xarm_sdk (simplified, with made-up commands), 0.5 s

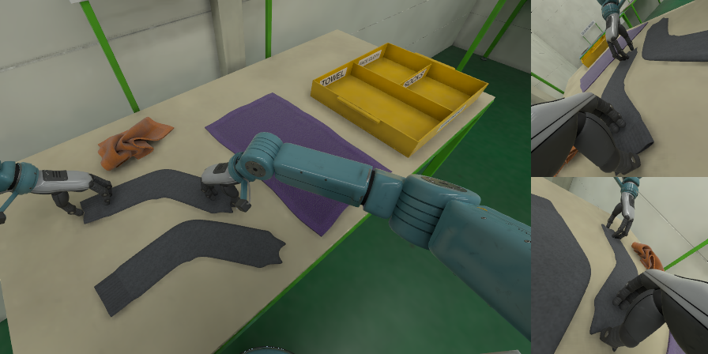R 507 75 16, 2 3 -100, 49 87 4, 41, tips 15 14 124, 21 68 126, 4 71 125. L 515 387 15, 2 -3 -100, -47 88 -4, 46, tips 15 -10 124, 21 -71 125, 4 -71 125. Base. Head -5 52. Camera 142 -7 555, 62 -5 -79, -8 -100 0
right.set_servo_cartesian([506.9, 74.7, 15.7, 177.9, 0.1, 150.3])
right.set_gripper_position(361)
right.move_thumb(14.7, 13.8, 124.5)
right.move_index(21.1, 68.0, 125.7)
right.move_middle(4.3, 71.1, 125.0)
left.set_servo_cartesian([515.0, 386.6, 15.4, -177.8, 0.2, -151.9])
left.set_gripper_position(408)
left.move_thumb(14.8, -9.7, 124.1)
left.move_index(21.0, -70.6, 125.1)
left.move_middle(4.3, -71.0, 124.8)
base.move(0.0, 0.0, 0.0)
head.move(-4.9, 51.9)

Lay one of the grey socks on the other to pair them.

right.set_servo_cartesian([510.4, 81.3, 11.9, 176.6, 0.0, 150.4])
right.set_gripper_position(206)
right.move_thumb(15.5, 21.7, 124.5)
right.move_index(21.1, 56.2, 125.9)
right.move_middle(4.3, 62.2, 125.3)
left.set_servo_cartesian([518.1, 380.8, 11.6, -177.1, 0.0, -151.9])
left.set_gripper_position(236)
left.move_thumb(15.6, -12.1, 124.2)
left.move_index(21.0, -63.2, 125.2)
left.move_middle(4.3, -63.6, 124.8)
base.move(-0.3, 0.1, 0.0)
head.move(-4.7, 51.9)
